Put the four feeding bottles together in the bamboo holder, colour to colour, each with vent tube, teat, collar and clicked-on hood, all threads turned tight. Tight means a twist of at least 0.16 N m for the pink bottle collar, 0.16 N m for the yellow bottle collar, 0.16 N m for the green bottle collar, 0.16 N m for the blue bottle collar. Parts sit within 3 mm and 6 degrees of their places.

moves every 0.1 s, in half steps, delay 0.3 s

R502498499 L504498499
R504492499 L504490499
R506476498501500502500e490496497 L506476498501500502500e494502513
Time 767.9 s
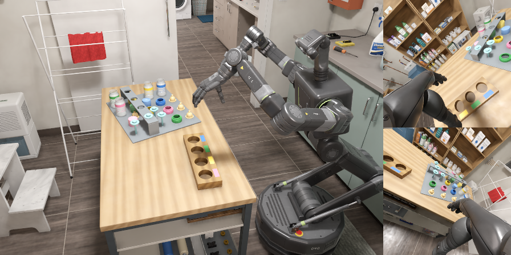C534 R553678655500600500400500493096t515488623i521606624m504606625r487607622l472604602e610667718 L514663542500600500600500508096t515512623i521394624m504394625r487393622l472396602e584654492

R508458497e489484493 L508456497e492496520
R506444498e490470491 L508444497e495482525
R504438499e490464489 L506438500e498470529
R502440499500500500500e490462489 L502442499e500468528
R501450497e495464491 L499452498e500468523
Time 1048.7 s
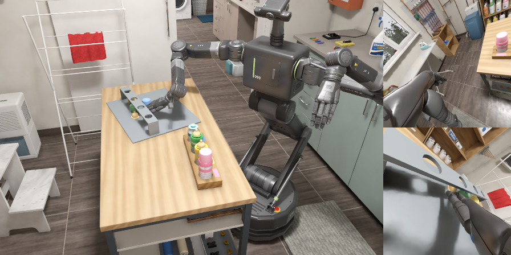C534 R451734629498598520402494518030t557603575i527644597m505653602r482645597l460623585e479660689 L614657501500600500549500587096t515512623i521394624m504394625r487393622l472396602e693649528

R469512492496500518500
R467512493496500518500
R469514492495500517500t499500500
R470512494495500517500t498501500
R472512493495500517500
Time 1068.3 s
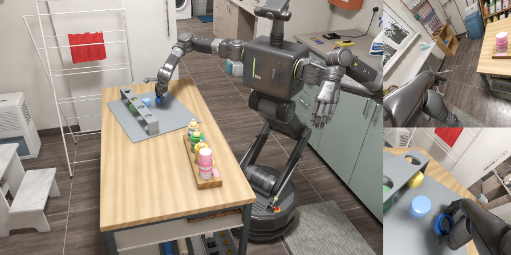C534 R448723666500600500466500594050t515515624i524580625m506580625r490540562l479539555e488654710 L614657501500600500549500587096t515512623i521394624m504394625r487393622l472396602e694649529

R555462379500456500500e462478431
R555466379500458500500e463480422
R556466381499460498500r500501498l500501499
R557468378499460498500e468462401
R556470381499460498500e479438397 Le499502498
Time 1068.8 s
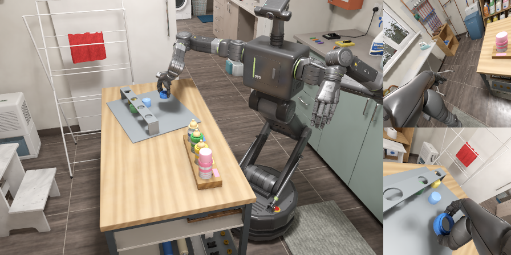C534 R458706644499600500434499575050t515515624i524580625m506580625r490541558l479540553e484651702 L614657501500600500549500587096t515512623i521394624m504394625r487393622l472396602e693649528

R556466381500458500500e490416393
R555466384500458500500e501422393
R555466384500458500500e512424393
R556468381499460498500e517440396
R555466384497460499500e521456402
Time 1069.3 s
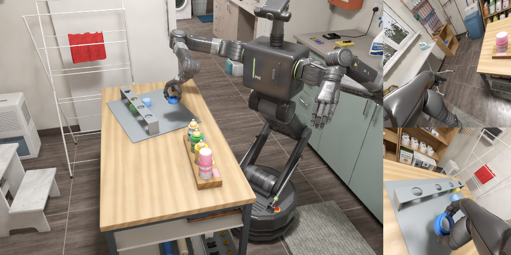C534 R473698614500600500412500548050t515515624i524580625m506580625r490542556l478541551e477639677 L614657501500600500549500587096t515512623i521394624m504394625r487393622l472396602e693650528

R555468384497460499500
R555470384498458501500
R555474384497456499500
R546486404497460499500
R530504438498470501500
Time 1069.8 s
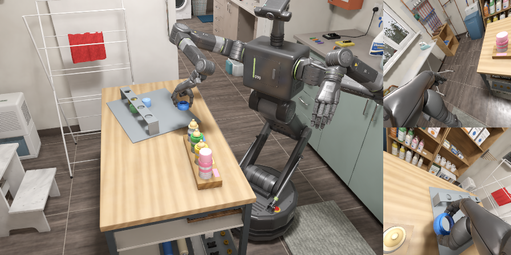C534 R486690585500600500401500515050t515515624i524580625m506580625r490542556l478541551e482625652 L614657500500600500549500587096t515512623i521394624m504394625r487393622l472396602e693649528

R515514467498480501500
R506514487
R500504496499494498500
R500500500
hold
